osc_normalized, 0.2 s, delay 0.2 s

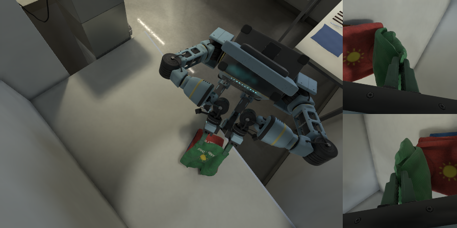R 566 -27 224, 70 9 -71, -70 -9 -71, 7. L 541 96 221, 70 8 -71, 70 9 70, 6. Base. Camera 885 -76 1117, -36 -16 -92, -57 82 8

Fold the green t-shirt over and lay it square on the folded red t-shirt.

[-0.061, -0.005, -0.034, 0.002, -0.009, 0.000, 0.86, -0.056, -0.009, -0.035, 0.002, -0.007, 0.000, 0.91, 0.000, 0.000, 0.000]
